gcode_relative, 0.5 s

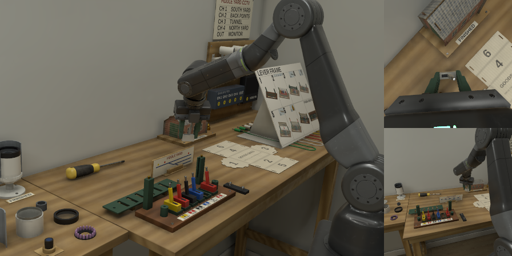R 628 -208 64, 19 -28 -94, -82 -57 1, 39. Base. Camera 104 1080 486, 36 -89 -28, -92 -39 8

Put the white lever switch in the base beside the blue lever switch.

G91 G1 X-10.8 Y20.5 Z55.5 A0.5 B2.5 C19.9 S29.1
